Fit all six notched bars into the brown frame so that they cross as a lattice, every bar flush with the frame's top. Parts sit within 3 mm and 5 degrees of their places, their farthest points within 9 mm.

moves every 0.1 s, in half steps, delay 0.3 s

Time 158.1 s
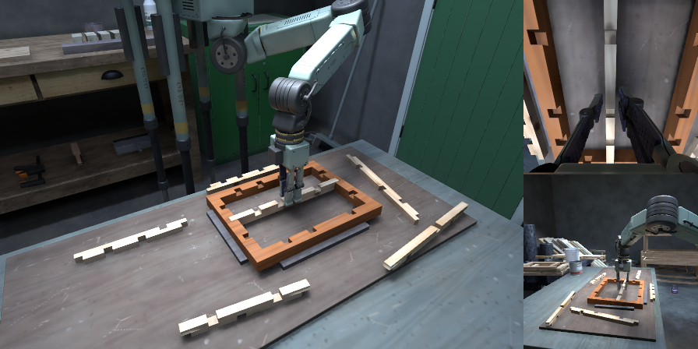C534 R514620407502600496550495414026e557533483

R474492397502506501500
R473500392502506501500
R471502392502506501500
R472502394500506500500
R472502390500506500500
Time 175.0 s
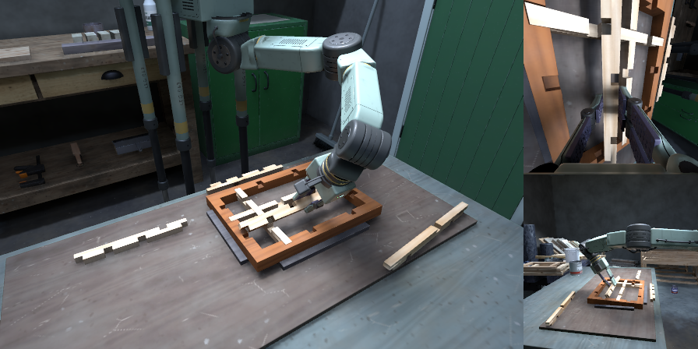C534 R524618395474585547457447573023e548552456

R500508500
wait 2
R500498500
R497492501
R497492501
R500496500
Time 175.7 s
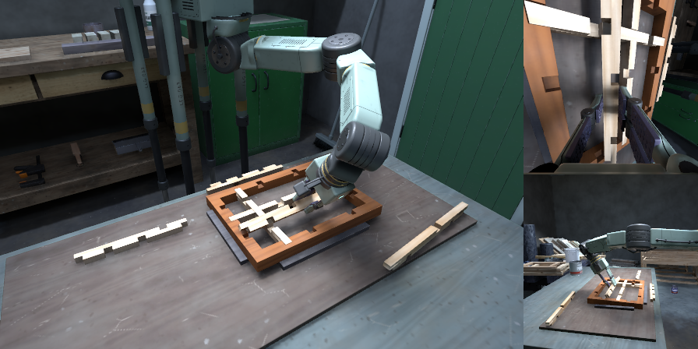C534 R524618395475584547456446572023e548552455

R502502501
R500506500
R500508500
R501506498
R500506500
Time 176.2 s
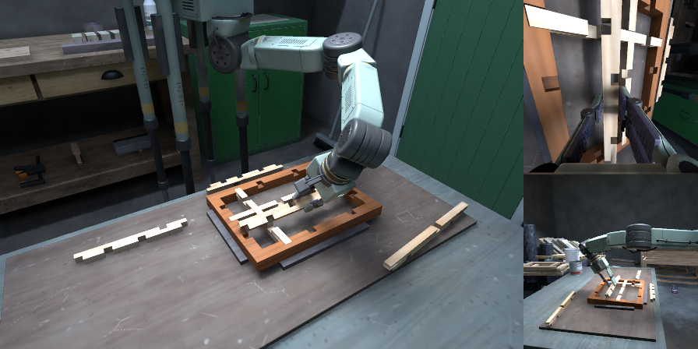C534 R524618395473585546457447573023e548552456

R500504500
hold
hold
R500502500500500500519
hold
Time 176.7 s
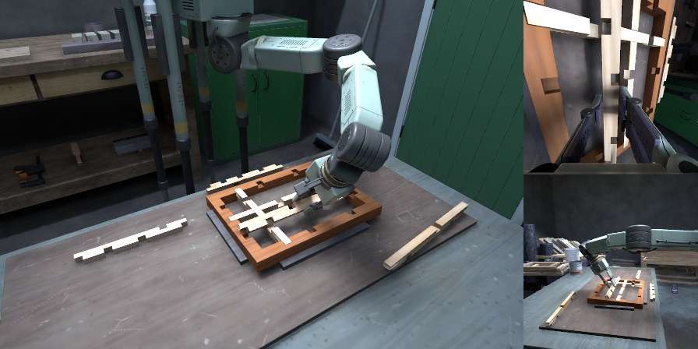C534 R524619395473585546457447573023e548553456

hold
hold
hold
hold
R500500500495500496500
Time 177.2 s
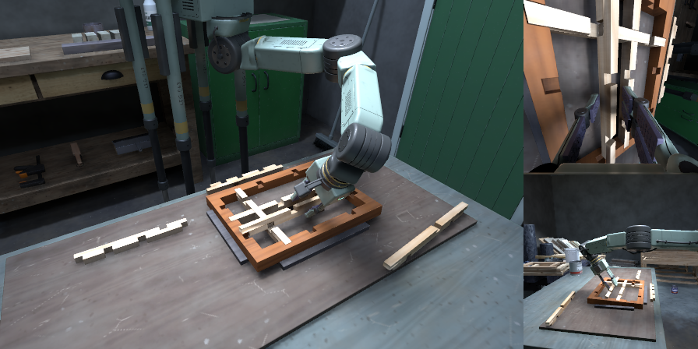C534 R524620395473585546457447573041e548553456

R499500502483500489500
R499500502474500484500
R499500502470500483500
R499502502472500483500
R499504502471500485500
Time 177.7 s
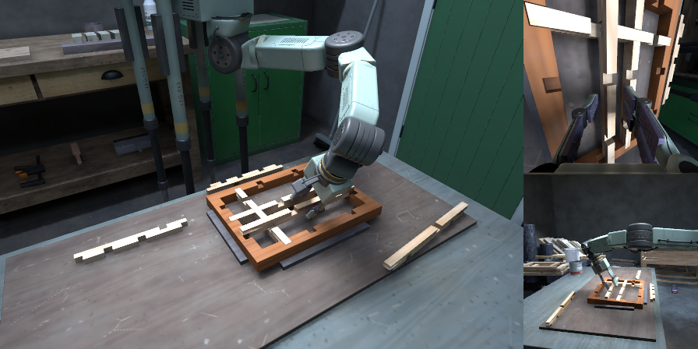C534 R524620395477589539455455577042e550552458

R499504502469500485500
R499504504470500483500
R499504504472500483500
R499504502472500483500
R499504502477500487500
